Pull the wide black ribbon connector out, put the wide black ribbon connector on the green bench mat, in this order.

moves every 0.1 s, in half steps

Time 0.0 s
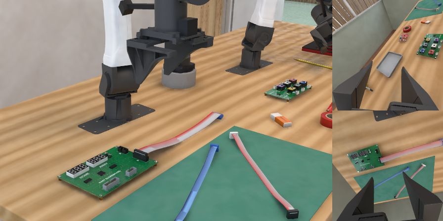C522 R493569460501600500565500576075 L630578592513539409418556512075

hold
R500504500497504501500
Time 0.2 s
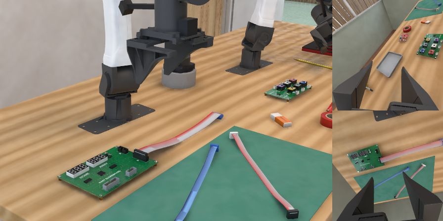C522 R493569460501600500565500576075 L630578592513539409418556512075

R500508500494510499497
R500514500487520498500
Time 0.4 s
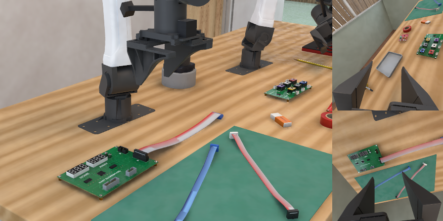C522 R493570460501600497568501573072 L630578592513539409418556512075

R503520499481528498500
R502524496479534498500
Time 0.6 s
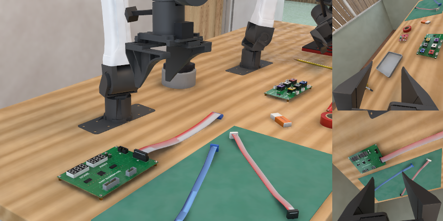C522 R494572460501600491576506565072 L630578592513539409418556512075

R502524496478534500495
R501524498476534499500
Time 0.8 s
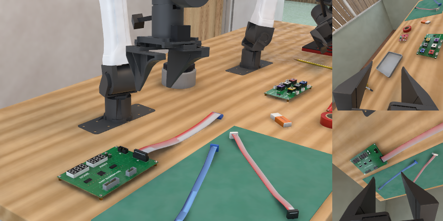C522 R494574459499599483583510555067 L630578592513539409418556512075

R501524498477534498500
R499524497477536498500
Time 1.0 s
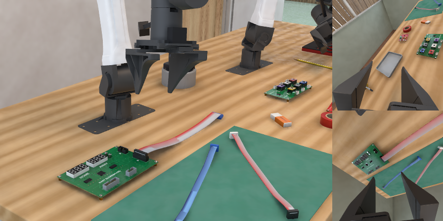C522 R494576459498597477587513547067 L630578592513539409418556512075

R498524495476536499496
R497524496478534500500
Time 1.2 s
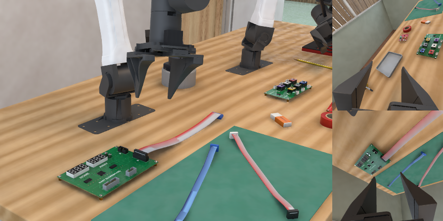C522 R493579459494595469593516532063 L630578592513539409418556512075

R498524495477534498500
R498524495477534498500
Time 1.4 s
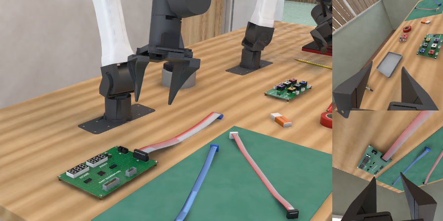C522 R493582458491592463596518519063 L630578592513539409418556512075

R498524495477534498496
R498524495477536498500
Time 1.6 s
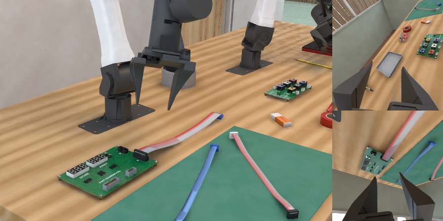C522 R493584458486589457598518507059 L630578592513539409418556512075

R496524494476536499500
R496522494476534499500
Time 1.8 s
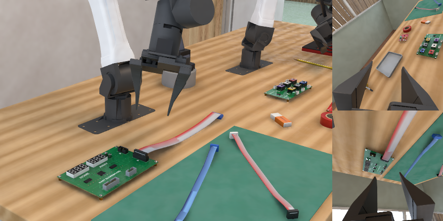C522 R493586457481586452598518493059 L630578592513539409418556512075

R496524494479534498496
R495524493477534498500
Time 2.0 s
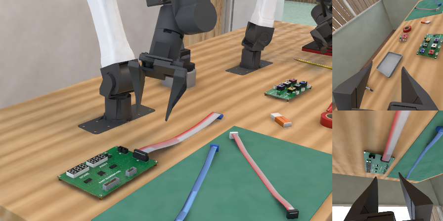C522 R492588457476582449597517480055 L630578592513539409418556512075

R495524493477534498497
R495524493476534499500
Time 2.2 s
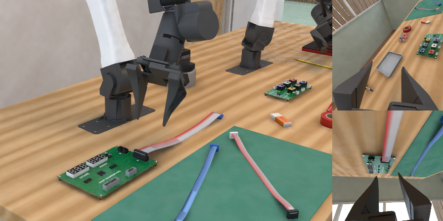C522 R492591456470578446594514468052 L630578592513539409418556512075

R493522492478536500500
R491522491479534498500
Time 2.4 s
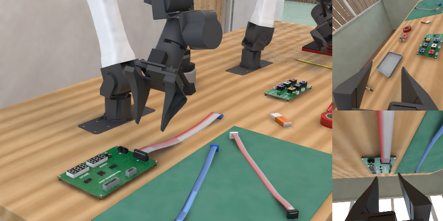C522 R491593456463574444589511456052 L630578592513539409418556512075

R490520493480530499500
R494516495485524499500
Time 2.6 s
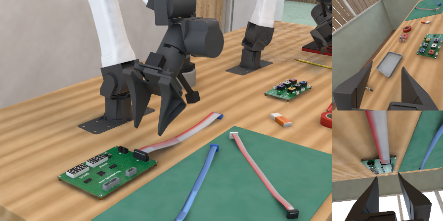C522 R490595455458571443584507447052 L630578592513539409418556512075

R496512498488516501497
R496508500493510501497
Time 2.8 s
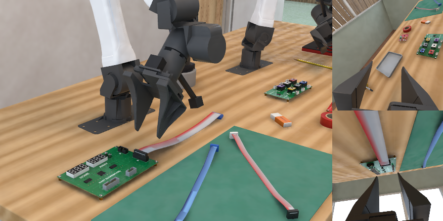C522 R490595455455569443582505442049 L630578592513539409418556512075

hold
R497502501
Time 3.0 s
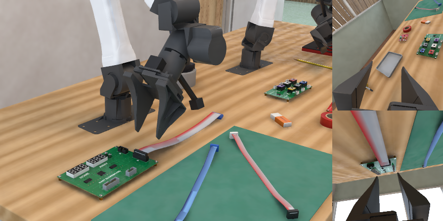C522 R490596454455568443581504441049 L630578592513539409418556512075

hold
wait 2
R493508497
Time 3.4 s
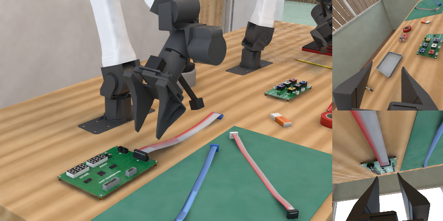C522 R490596454455568443581504441049 L630578592513539409418556512075

R488514492
R486524489
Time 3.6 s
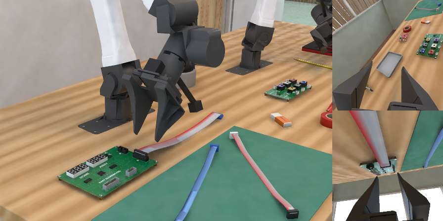C522 R489597453454568443581505441049 L630578592513539409418556512075

R485530486500498500494
R490530488
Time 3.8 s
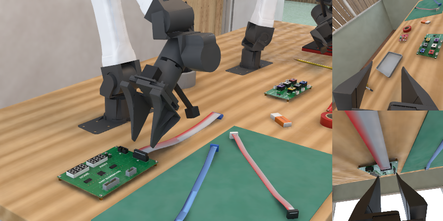C522 R488601452455568442581505442043 L630578592513539409418556512075

R495524493
R497518496501500498500
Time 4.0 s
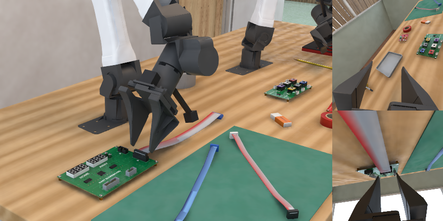C522 R487602451455568442581504442043 L630578592513539409418556512075

R496514498
hold
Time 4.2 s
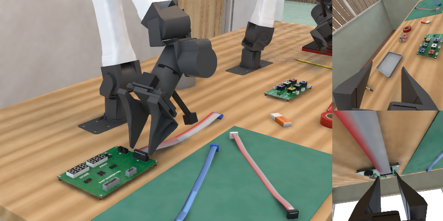C522 R487603451455568442581504442043 L630578592513539409418556512075

R500506500
hold
